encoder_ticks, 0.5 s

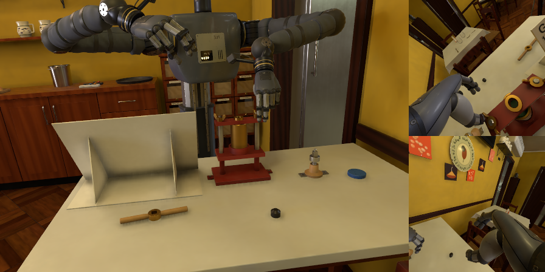R joints 109 81 -96 117 -83 36 -147, 526 -246 436, 21 54 -81, 93 15 34, 59, tips 15 10 124, 24 84 125, 6 84 125, -10 40 66, -22 39 60. L joints 94 29 -105 119 51 -64 76, 473 9 232, -1 0 -100, -90 44 1, 52, tips 9 -12 124, 23 -78 125, 6 -79 126, -10 -40 66, -21 -39 59. Torso joints 739. Camera 1201 -458 465, -89 33 -33, 37 93 -6
3283,2973,950,3384,1105,2456,374,59,15,10,124,24,84,125,6,84,125,-10,40,66,-22,39,60,3122,2379,857,3402,2631,1319,2916,52,9,-12,124,23,-78,125,6,-79,126,-10,-40,66,-21,-39,59,739

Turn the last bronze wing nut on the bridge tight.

3281,2979,950,3382,1115,2454,361,59,15,9,124,24,84,125,6,84,125,-10,41,66,-21,39,59,3117,2345,865,3402,2625,1296,2945,35,25,-25,123,23,-78,125,6,-78,126,-10,-40,66,-21,-39,59,739
